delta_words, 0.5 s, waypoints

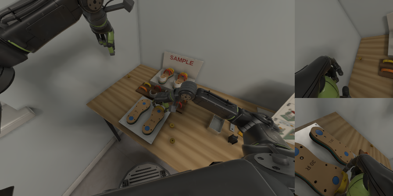R 72 482 342, 0 100 2, -84 -1 55, 35, tips 14 11 124, 15 78 125, 7 44 64, -10 41 58, -21 41 52. L -155 201 452, 0 100 0, 19 0 -98, 16, tips 17 -25 106, 17 -69 107, 6 -44 74, -10 -40 66, -21 -39 59. Base. Head -11 49. Camera 533, 0 75 66, 100 0 0

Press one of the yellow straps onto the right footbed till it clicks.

R right 2 up 3 near 1 tipnear 1 close 15t501510500i501493500m500500503r499501501l500500501 L down 1 away 4 tipaway 0 open 1t499500500i500500500m500500500r500500500l500500500 B500500500
